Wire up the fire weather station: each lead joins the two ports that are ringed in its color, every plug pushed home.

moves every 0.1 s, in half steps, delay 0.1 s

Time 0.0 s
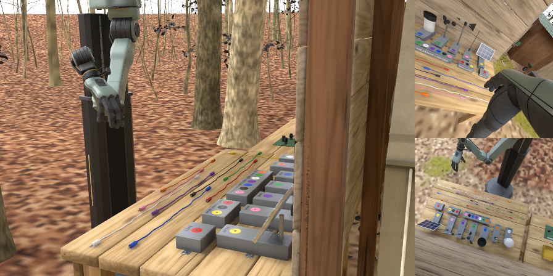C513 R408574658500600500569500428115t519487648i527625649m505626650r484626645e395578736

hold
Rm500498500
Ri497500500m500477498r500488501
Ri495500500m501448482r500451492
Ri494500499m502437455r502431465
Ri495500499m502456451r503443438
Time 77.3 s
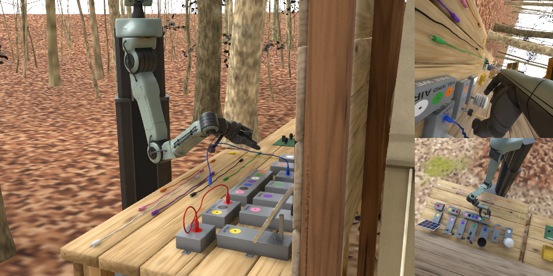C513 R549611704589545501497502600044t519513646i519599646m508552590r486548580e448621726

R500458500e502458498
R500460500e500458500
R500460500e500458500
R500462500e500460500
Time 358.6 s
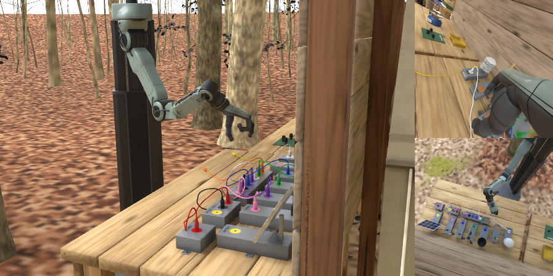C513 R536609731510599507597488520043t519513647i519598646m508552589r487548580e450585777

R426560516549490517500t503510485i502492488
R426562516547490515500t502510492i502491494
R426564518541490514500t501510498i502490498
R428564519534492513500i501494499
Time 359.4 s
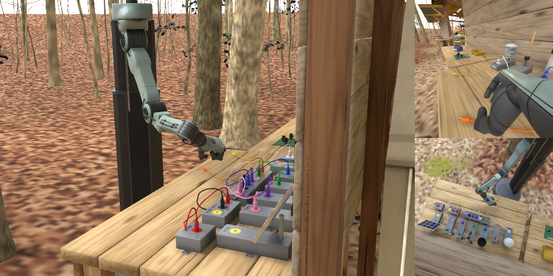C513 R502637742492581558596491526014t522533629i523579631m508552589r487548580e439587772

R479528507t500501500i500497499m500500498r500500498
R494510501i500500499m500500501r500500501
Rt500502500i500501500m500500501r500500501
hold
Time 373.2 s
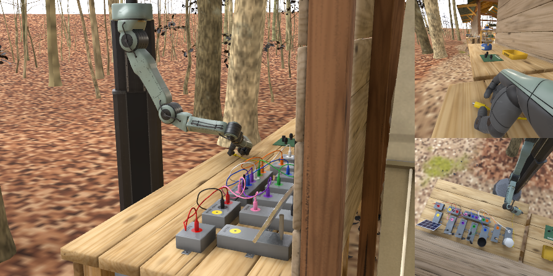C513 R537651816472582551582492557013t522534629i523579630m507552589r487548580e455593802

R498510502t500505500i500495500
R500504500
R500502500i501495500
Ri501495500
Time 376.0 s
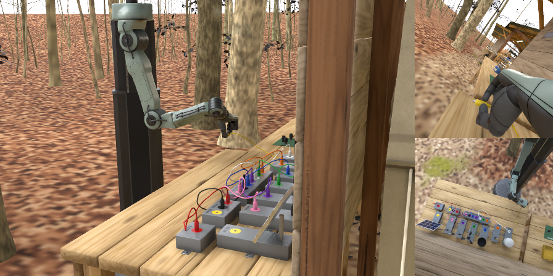C513 R527627821515596525546471584001t522541629i525568631m508554576r487552567e435602812

R460450516483472454500
R458452517483472454500
R458452517481474454500
R458452517483474454500
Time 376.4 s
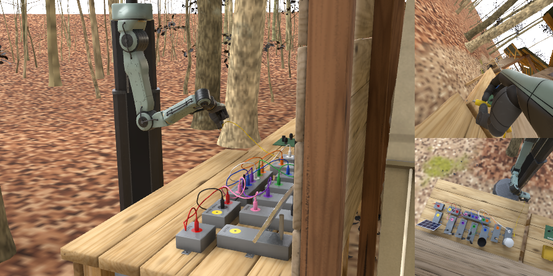C513 R519615825544588517517474595000t523541629i525568631m508554576r487552567e424605817

R460454514483472454500
R460454514483472454500
R460456514483472454500
R464460514483476458500
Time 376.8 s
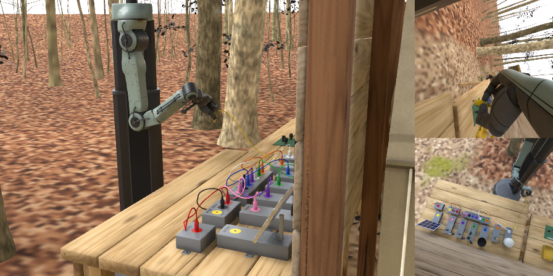C513 R511604828569570517489487599000t523541629i525568631m508554576r487552567e414606822

R467464511486480464500
R481478507493488479500
R494494501497496494500
R502500500500498500500t501508496
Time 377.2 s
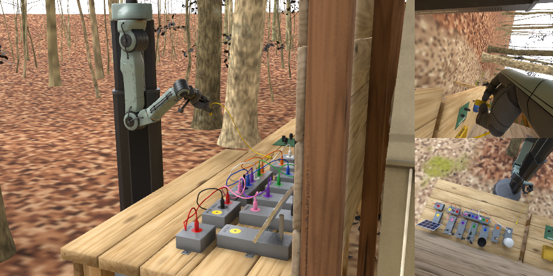C513 R506597830581556520476500597000t523541629i525568631m508554576r487552567e407606826

Rt500505498i500494497m500501499
Rt500504498i500495497
B502500499
Rm500500501 B507500496
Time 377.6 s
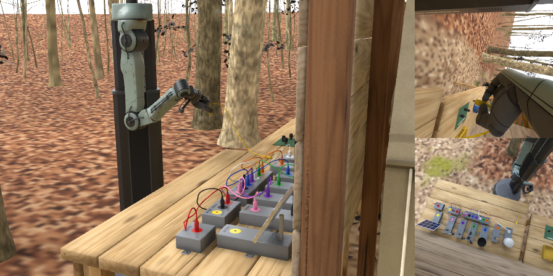C513 R506597830580556521475500597001t523541629i524568631m508555575r487552567e407606825

B513500492
B520500488
B526500484
B531499480
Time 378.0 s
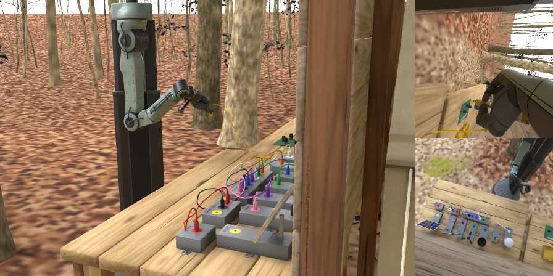C513 R507597821581556518478500598001t523541629i524567631m508554576r487552567e408606820

B536499477
R500500498 B542499476
B547499473
B550499470
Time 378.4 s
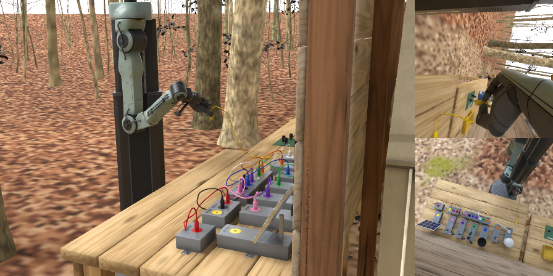C513 R507597797582556513485500599001t523541629i524567631m508554576r487552567e408606804

B554498467
B557498465
B560498465
B562498464
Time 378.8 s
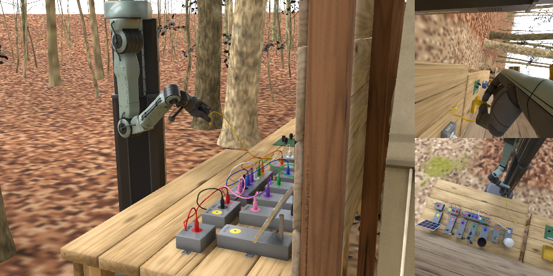C513 R504597763583556504495500600001t523541629i524567631m508554576r487552567e407606781

B564498462
B564498462
B564497461
R498498500 B563497461
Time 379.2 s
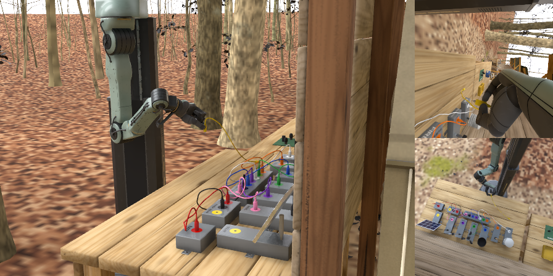C513 R497597724583556494507500600001t523541629i524567631m508554576r487552567e402606754

B563498464
B561498466
B558498465
B555498467
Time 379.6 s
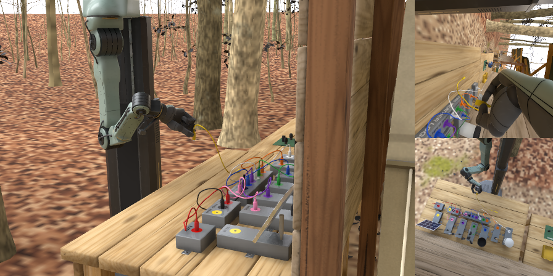C513 R485597686582556485518500598001t523541629i524567631m508554576r487552567e395606727

B552498469
B548498471
B544499475
B539499479
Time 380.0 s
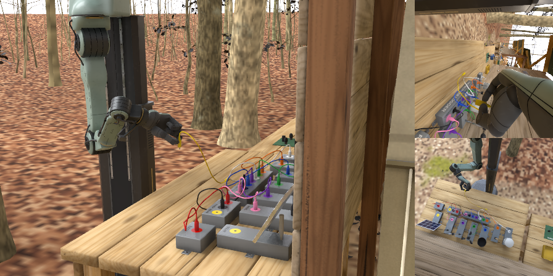C513 R472597657580556477528500596001t523541629i524567631m508554576r487552567e386606706

B534499480
B528499483
R501500504 B522499487
B516499491
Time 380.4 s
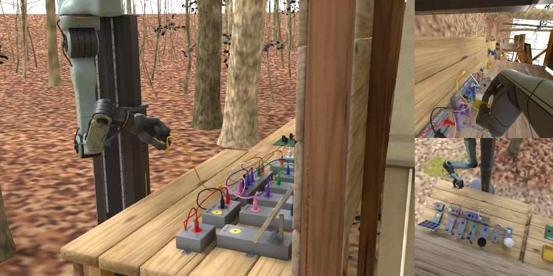C513 R463597640578556473533499594001t523541629i524567631m508554576r487552567e379606692

B510499495
hold
hold
hold
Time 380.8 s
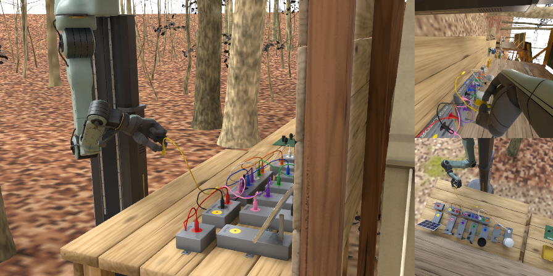C513 R461597636578556472534500594001t523541629i524567631m508554576r487552567e376606688

hold
hold
hold
hold
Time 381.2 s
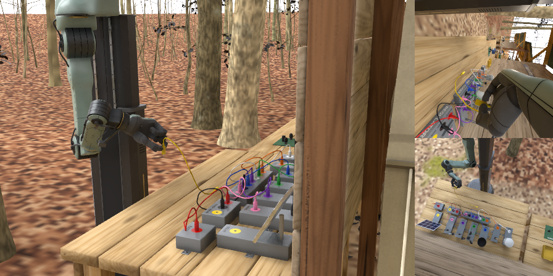C513 R461597636578556472535500594001t523541629i524567631m508554576r487552567e376606688

hold
R515484492 B500500500
R533468479500498500500
R557464463500492500500
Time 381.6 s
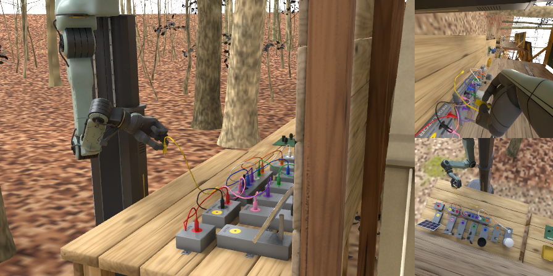C513 R463594635578556471534500594001t523541629i524567631m508554576r487552567e377606686

R577468450500488498500
R586476444502486498500
R586486442502486498500t500505498i501494496
R584498440500486498500t500506498i501493496
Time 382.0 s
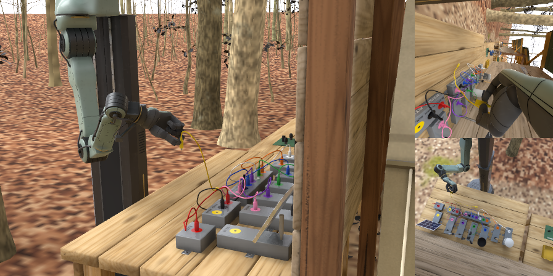C513 R480588624581556479526499597001t523541629i524567631m508554576r487552567e389604667

R584510438499486496500t500507497
R578528441499486496500t501508496i502492495
R570542443500488498500t501509495i502490494
R559562448500490498500t501509496
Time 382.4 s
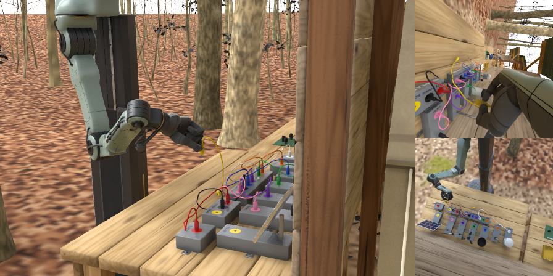C513 R496591612583554488516498599001t522541629i525567631m508554576r487552567e402597650

R544580457500494498500
R527594467
R515602477
R504606487
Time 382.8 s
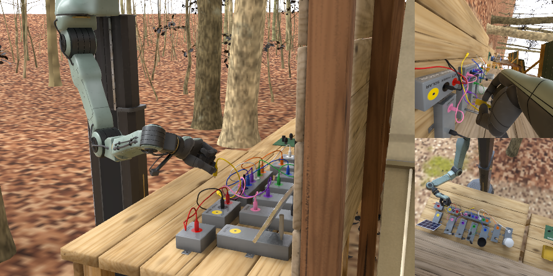C513 R507610602584553493510497599001t522541629i525567631m508554576r487552567e408592643

R499606492
R495592497
R496568499
R498538500t501511495i502490495
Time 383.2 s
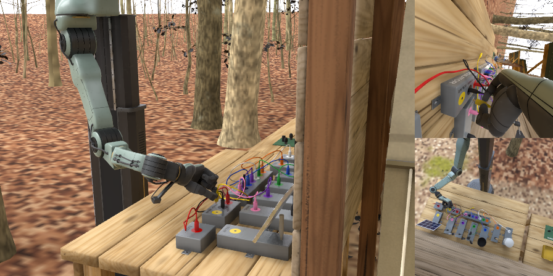C513 R507630601585553493510497599001t522541629i525567631m508554576r487552567e408592643

hold
hold
Rt501508497i502492496m500500499
Rt501505498i501494497
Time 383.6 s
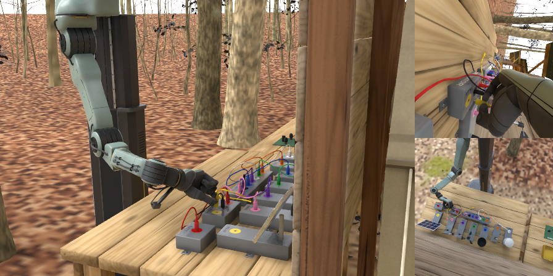C513 R507633601584553492511498599001t522541629i525567631m508554576r487552567e408592643

R500504500497500496500
R500508498494500487500
R500508498494500487500m500500501
R500506500497500492500
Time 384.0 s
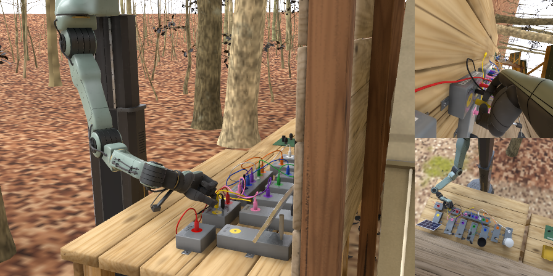C513 R507634600587549491510499599001t522541629i524567631m508554575r487552567e407593644

R500508500t500507497
R500510500t500506498
R502508500
R500508500t501507497i501492496
